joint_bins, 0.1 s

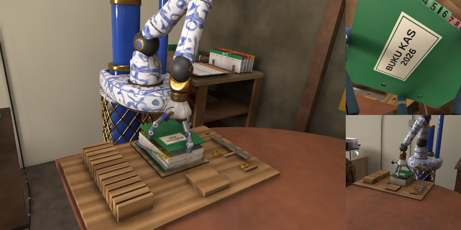R joints -27 40 -41 129 55 31 123, 408 -54 91, 0 -1 -100, -100 0 0, 142, tips 0 -82 145, 82 43 139, -82 43 139. Torso joints 549. Base. Camera 1072 -516 524, -77 51 -39, 53 84 6

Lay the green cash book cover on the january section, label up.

129 129 129 128 129 127 127 255 128 128 128 128 128 128 128 128 128 128 128 128 128
